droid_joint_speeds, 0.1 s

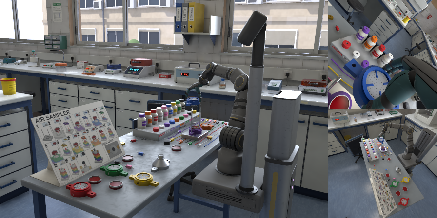R joints -74 -27 -106 79 -2 63 -40, 409 -301 226, 0 1 -100, 100 1 0, 73, tips 13 -5 104, 18 82 106, 3 80 105. Torso joints 438. Base. Camera -358 1344 606, 49 -84 -24, -86 -51 1

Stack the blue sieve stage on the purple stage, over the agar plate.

[0.13, -0.01, 0.07, 0.04, 0.07, 0.07, -0.08, 0.27, 0.000, 0.000, 0.000, 0.000, 0.000, 0.000, 0.000, 0.000, 0.000, 0.000, 0.000, 0.000, 0.00]
